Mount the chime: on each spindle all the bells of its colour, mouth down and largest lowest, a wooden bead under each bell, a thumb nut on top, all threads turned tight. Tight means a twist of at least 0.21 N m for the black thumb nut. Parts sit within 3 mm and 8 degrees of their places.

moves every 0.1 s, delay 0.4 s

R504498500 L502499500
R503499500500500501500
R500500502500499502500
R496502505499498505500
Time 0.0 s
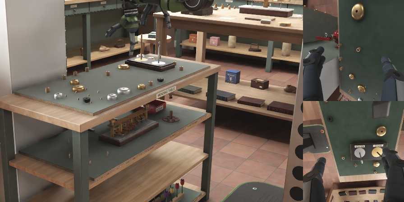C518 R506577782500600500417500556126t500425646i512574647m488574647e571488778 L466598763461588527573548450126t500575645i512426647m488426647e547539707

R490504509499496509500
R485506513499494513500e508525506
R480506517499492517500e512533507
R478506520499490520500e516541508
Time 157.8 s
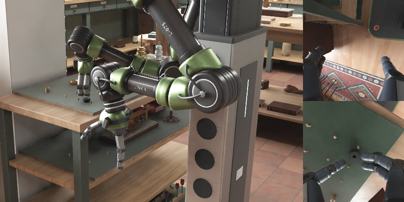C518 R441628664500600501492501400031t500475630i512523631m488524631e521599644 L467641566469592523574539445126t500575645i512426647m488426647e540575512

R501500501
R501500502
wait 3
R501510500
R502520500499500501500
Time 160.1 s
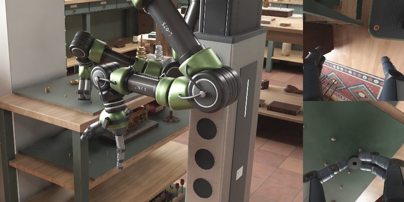C518 R442631666499600500492499400020t500482629i512519630m488519631e524600645 L467641566469592523574539445126t500575645i512426647m488426647e540575512

R540475571
R541476573t500504498m500496498
R541477574i500496499
R541477574
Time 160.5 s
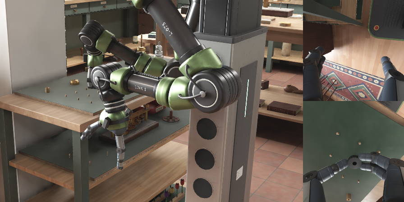C518 R451623684499600499492499400020t500481629i512518630m488519631e527601649 L467641566469592523574539445126t500575645i512426647m488426647e540575512

R541478574
R541479574
R542481574
R542481575
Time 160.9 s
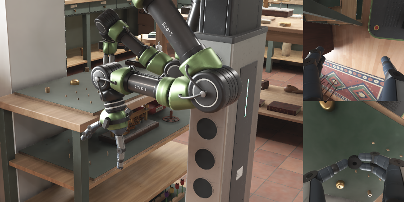C518 R463616708499600499492499400020t500482629i512518631m488519630e529600654 L467641566469592523574539445126t500575645i512426647m488426647e540575512

R542482575
R542482575
R541483575
R542484574
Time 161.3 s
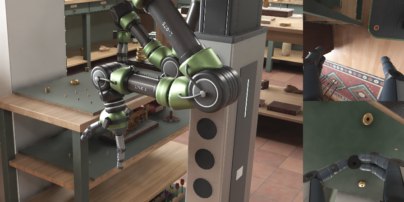C518 R476610733499600499492499400020t500482629i512518631m488519630e527598664 L467641566469592523574539445126t500575645i512426647m488426647e540575512

R542485574
R542486574
R542488575
R541489575
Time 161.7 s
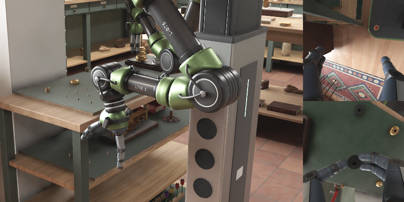C518 R488604758499600499492499400020t500482629i512518631m488519630e526594679 L467641566469592523574539445126t500575645i512426647m488426647e540575512

R539492571
R536494564
R529497551
R521498537
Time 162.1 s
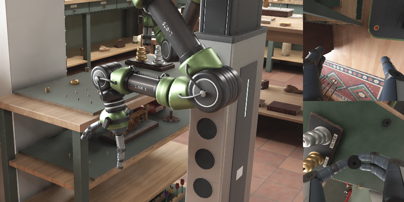C518 R501601783500600499492499400020t500482629i512518631m488519630e527585695 L467641566469592523574539445126t500575645i512426647m488426647e540575512

R511499521
hold
Rt500503499i500497498m500498499
R501499499
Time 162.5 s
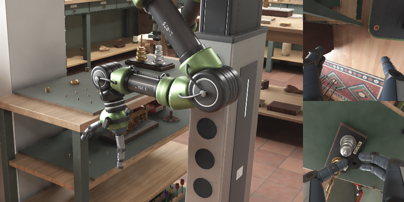C518 R511600802499600499492499400020t500482629i512518631m488519630e530576708 L467641566469592523574539445126t500575645i512426647m488426647e540575512

R501498499501500500500
hold
R500499498
R499502497501500499500
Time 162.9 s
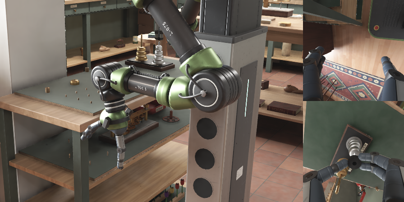C518 R512600805499600499492499400020t500481629i512518630m488519630e530575709 L467641566469592523574539445126t500575645i512426647m488426647e540575512

R499504496
R499505497
R500505497
R500505498
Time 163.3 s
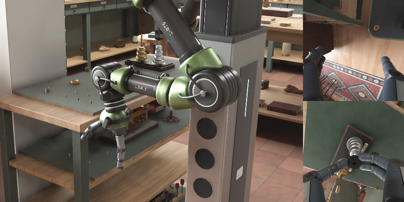C518 R512600805500600500492500400020t500481629i512518630m488519630e530575709 L467641566469592523574539445126t500575645i512426647m488426647e540575512

R500505498
R500505499
R500505499
R500505499
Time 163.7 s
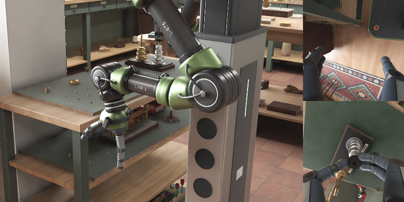C518 R512602804500600500492500400020t500481629i512518630m488519630e530576708 L467641566469592523574539445126t500575645i512426647m488426647e540575512

R500505498
R500506498
hold
R500502499
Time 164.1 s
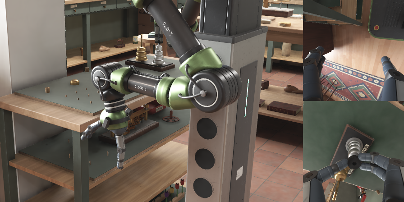C518 R512604804500600500492500400020t500481629i512518630m488519630e531576707 L467641566469592523574539445126t500575645i512426647m488426647e540575512

R500498499
hold
hold
hold
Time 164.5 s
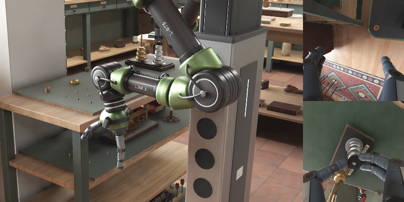C518 R512606804500600501492501400020t500481629i512518630m488519630e531577707 L467641566469592523574539445126t500575645i512426647m488426647e540575512

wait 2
R500500499499524500500t500502499i500498500m500498500
R500500499499548500500t500501500i500499500m500499500
R500500499499567500500t500499500i500501500m500500499
R501500499500574500500t500501500i500500499m500500499
R501499499501576499500t500501500i500500499
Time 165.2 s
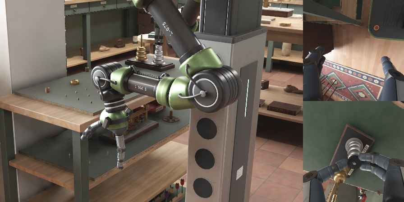C518 R512605804500600500487500401020t500481629i512518630m488519630e530577707 L467641566469592523574539445126t500575645i512426647m488426647e540575512

R501498499501577498500i500499500
R501498499501577498500m500500501
R501498499500569498500t500499500i500501501m500502501
R501498499500528498500t500499499i500502500m500501500
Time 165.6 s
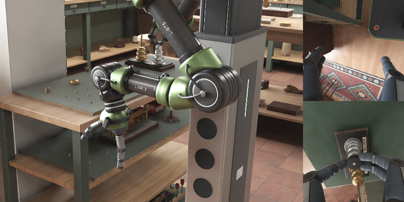C518 R512606804498600499422498438021t500480630i512519630m488519630e525568713 L467641566469592523574539445126t500575645i512426647m488426647e540575512

R501498499500482499500t500499499
R500499498500445500500
R501497498500429500500
R501497498500423499500i500499500
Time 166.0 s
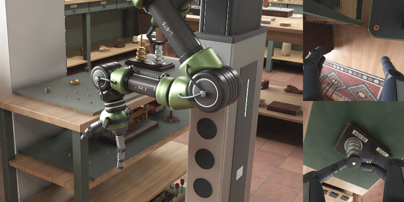C518 R512606804499600500400499506024t500479630i512520630m488520630e521553723 L467641566469592523574539445126t500575645i512426647m488426647e540575512

R501498498501422499500
R501499498501421500500
R501498499502430500500i500501501m500501501
R501498500502471500500t500503499i500499500m500499500
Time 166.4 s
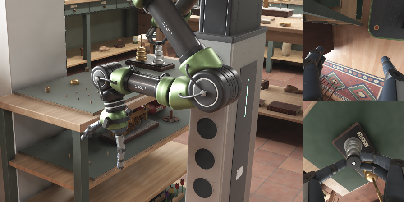C518 R511606804499600499419498442025t500479629i512521630m488520630e524567714 L467641566469592523574539445126t500575645i512426647m488426647e540574512

R502498499502518499500t500506497i500496499m500496499
R501499499501554500500t500509495i500493497m500493497
R501498499500571500500t500507496
R501498499500577499500t500507497i500495498
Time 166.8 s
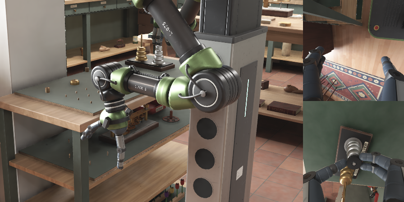C518 R512606804500600499480499402024t500479629i512520630m488520630e530576708 L467641566469592523574539445126t500575645i512426647m488426647e540575512

R501497499500579498500t500506498i500496499m500495499
R501497499500580498500m500496499
R501497499500572498500t500504499i500497499m500497499
R501497499500530498500t500501499i500499499m500499499
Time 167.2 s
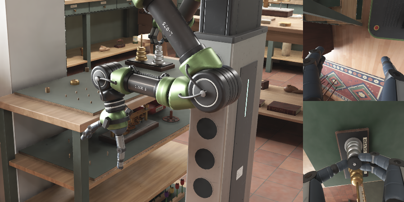C518 R512606804498600499423498436019t500482627i512518629m488518629e525569713 L467641566469592523574539445126t500575645i512426647m488426647e540575512

R500497500500483498500t500500499i500501500m500501500
R500498500500446499500
R500498499500429500500
R500498498501422500500
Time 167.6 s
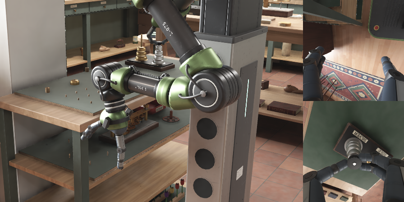C518 R512606804499600500400499505020t500481628i512518630m488518630e521554723 L467641566469592523574539445126t500575645i512426647m488426647e540575512

R501498497501421499500t500501500
R500498498502421499500i500498499
R500498499502430499500t500498501i500500501m500501501
R501498499502471500500t500502500i500498500m500498500
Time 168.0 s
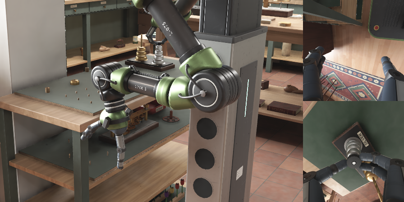C518 R512606804499600499419498442022t500480628i512520630m488518630e524567714 L467641566469592523574539445126t500575645i512426647m488426647e540575512

R502498499501518500500t500506498i500496499m500496499
R502499499500554500500t500507497i500495498m500495498
R501498499500571499500t500505497
R501498499501577499500t500505498i500496498m500495498
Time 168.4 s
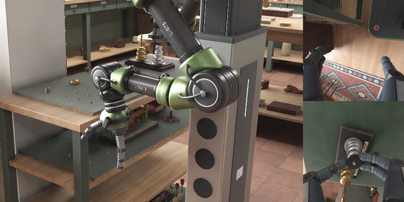C518 R511606804500600499480499402023t500480628i512520631m488519630e529576708 L467641566469592523574539445126t500575645i512426647m488426647e540575512

R501498499501579498500t500504499i500496499m500496499
R501498499501579498500
R501497499500571498500t500503499i500497499m500497499
R501498499500530498500t500501500i500499500m500499500
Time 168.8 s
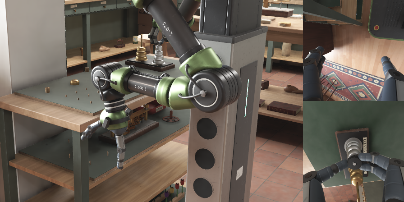C518 R512606804499600499423498436019t500482628i512518630m488517630e525569713 L467641566469592523574539445126t500575645i512426647m488426647e540575512

R501498499500483499500t500500499i500501500m500501500
R500498499500446500500t500499500m500502500
R500498499500429500500t500500499
R501498498500423499500
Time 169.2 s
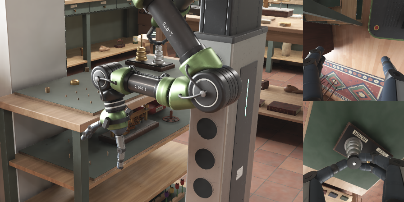C518 R512606804500600500400499505020t500481629i512518630m488517630e521554723 L467641566469592523574539445126t500575645i512426647m488426647e540575512

R501498498501421499500
R501498498501421499500
R501498499502429500500t500499501
R501498499502471500500t500502500i500497499m500498500
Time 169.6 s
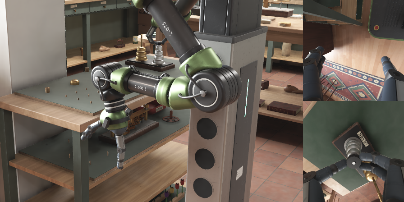C518 R511606804499600499418498442023t500480628i512520630m488519630e524567714 L467641566469592523574539445126t500575645i512426647m488426647e540575512

R501498499501518500500t500506497i500495498m500495498
R501499499500554500500t500508496i500493497m500494497
R501499499500571499500i500495498
R501498499501577499500t500506498m500495499
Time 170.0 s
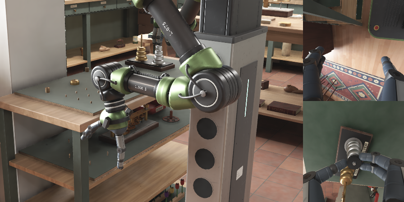C518 R512606804500600499480499402023t500479629i512519630m488519630e530576708 L467641566469592523574539445126t500575645i512426647m488426647e540575512

R501498499501579498500
R501498499500580498500t500505498m500496499
R501498499500576498500i500496499
R502497498500555498500t500504499i500497499m500498499
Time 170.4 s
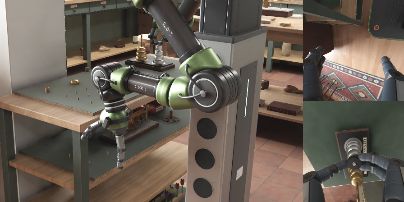C518 R512606804498600499424498436019t500481628i512518630m488517629e525569713 L467641566469592523574539445126t500575645i512426647m488426647e540575512

R502497498500531498500t500503499
hold
Rt500503499m500499500
Ri500498500
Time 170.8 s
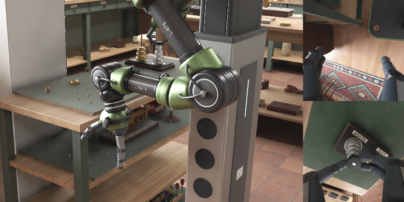C518 R512606804499600501401499512019t500481628i512518630m488517630e521552724 L467641566469592523574539445126t500575645i512426647m488426647e540575512

hold
R501498499500487500500t500501499i500499499m500499499
R501499499500464500500t500500499i500499500
R502499499500442500500t500499500i500501500m500501500
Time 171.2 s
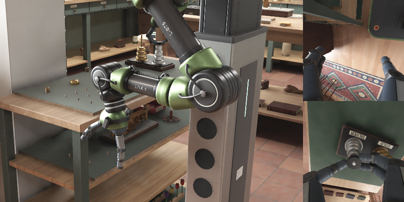C518 R512606804500600501403500523020t500480629i512518630m488517630e521549725 L467641566469592523574539445126t500575645i512426647m488426647e540575512

R502499498500428500500t500499500i500500499
R502498498500423499500i500500499
R502498498501421499500
R502498498501421499500
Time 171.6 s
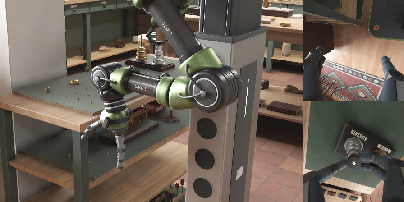C518 R512606804499600500400499492022t500480628i512520631m488517630e522557721 L467641566469592523574539445126t500575645i512426647m488426647e540574512

R501499498501421500500
R501498499502448500500t500501500i500499500m500498499
R501498500502495500500t500504498i500497499m500496498
R501499500501539500500t500508497i500494498m500493497
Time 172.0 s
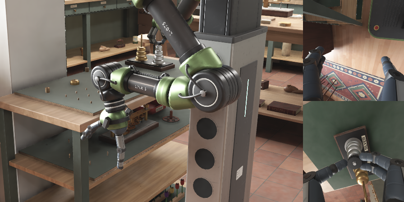C518 R512606804499600498442498419023t500479629i512520630m488519631e526572711 L467641566469592523574539445126t500575645i512426647m488426647e540574512

R501499499500565500500t500508497m500492497
R501499499500575500500t500504499i500497500m500493498
R501498499501578499500i500499500m500494499
R501498500501579499500t500502500m500495499
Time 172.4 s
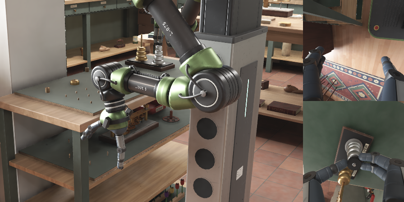C518 R512606804500600499465499406020t500481628i512517629m488519630e529575708 L467641566469592523574539445126t500575645i512426647m488426647e540575512

R501499500500579498500t500501499
R502498500500553498500t500501500i500499500m500497499
R502498500500506499500t500501500i500499500m500501500
R502499500500462500500t500499500i500501500m500502500
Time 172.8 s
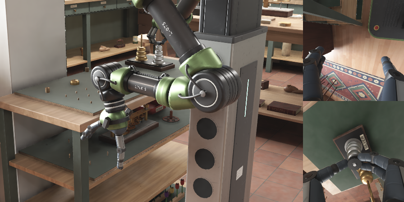C518 R512606804498600500406498465019t500482628i512517630m488519631e523564717 L467641566469592523574539445126t500575645i512426647m488426647e540575512

R501499500500435500500m500502500
R501499499500424500500
R501499498500421499500
R501498498501421499500
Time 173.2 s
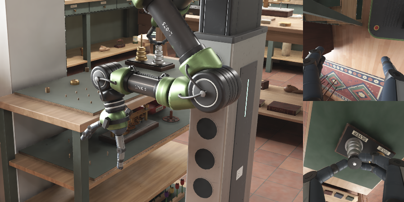C518 R512606804499600500400499491022t500481629i512519630m488520631e522558720 L467641566469592523574538445126t500575645i512426647m488426647e540575512

R501498499502421500500
R501498499502448500500t500501500m500498499
R501498500502495500500t500505499i500497499m500495498
R501499499501539499500t500508497i500494498m500493497
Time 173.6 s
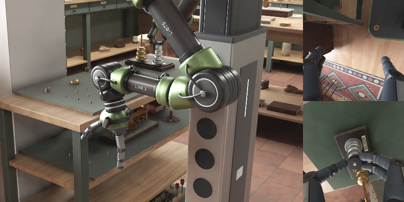C518 R512606804499600498442498419023t500480628i512520630m488521631e527572711 L467641566469592523574539445126t500575645i512426647m488426647e540574512

R501498499500565499500t500505498i500496499m500495498
R501498499500575499500m500494498
R500498499501578499500t500503499i500498500m500495499
R501498499501579499500t500502499m500496499
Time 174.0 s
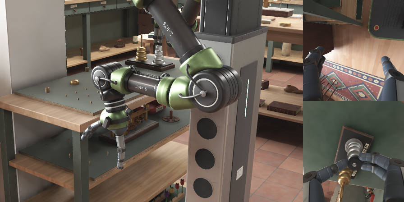C518 R512606804499600499465499406020t500482628i512517630m488520631e529575708 L467641566469592523574539445126t500575645i512426647m488426647e540575512

R501498500501580498500i500499500
R502498500500554498500t500501500m500498500
R502498500500506498500t500501500i500499500m500501500
R502498500500462499500t500499500i500501500m500502500
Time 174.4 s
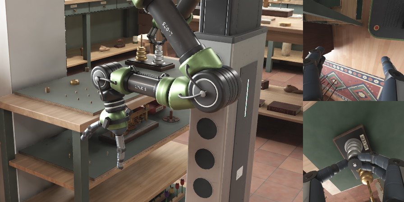C518 R512606804498600500407498464019t500482628i512517630m488519631e523564717 L467641566469592523574539445126t500575645i512426647m488426647e540575512

R501498500500436500500
R501498499500425499500
R502499498500422499500
R502498498501421499500i500499499
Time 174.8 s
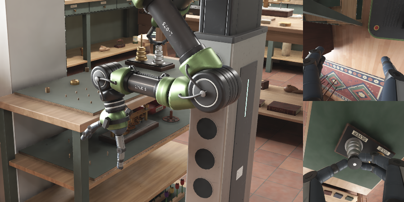C518 R512606804499600500401499490021t500481629i512519630m488520631e522558720 L467641566469592523574538445126t500575645i512426647m488426647e540575512

R501498499502422499500
Rt500501500i500499500m500498499
R501498499502495500500t500505498i500496499m500495498
R501499499501539500500t500508496i500494498m500493497
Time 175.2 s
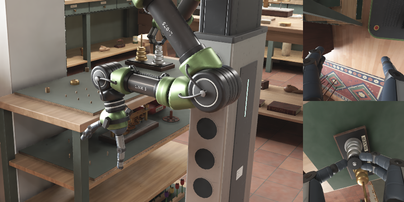C518 R512606804499600498442498418023t500480629i512519630m488521631e527572711 L467641566469592523574539445126t500575645i512426647m488426647e540574512

R501498499500565500500m500493497
R501498499500575499500
R501498499501578499500t500504499i500498500m500495499
R501497499501580498500t500503500
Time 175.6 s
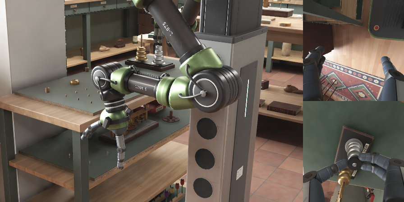C518 R512606804499600499465499406020t500482628i512517630m488520631e529575708 L467641566469592523574539445126t500575645i512426647m488426647e540575512

R501497500500580498500t500502500i500499500m500496499
R502497500500554498500t500501499m500498499
R502498500500506498500t500501499i500500499m500501500
R502499501500462499500t500499499i500501500m500502500
